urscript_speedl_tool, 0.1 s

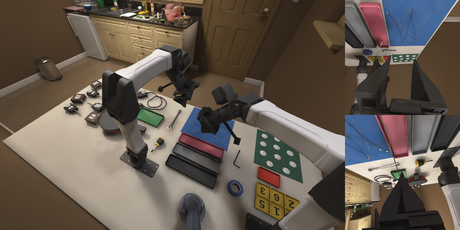R 143 504 342, -54 80 24, -42 -1 -91, 0. L 68 446 477, 56 81 -19, 54 -18 82, 46. Camera 641, 0 75 66, 100 0 0

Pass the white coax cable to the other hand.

speedl(in_tool([0.031, 0.163, 0.065, -0.01, 0.38, -0.02]), a=5) # right
rq_move(255) # right
speedl(in_tool([0.070, -0.032, -0.056, -0.09, 0.41, -0.43]), a=5) # left
rq_move(85) # left
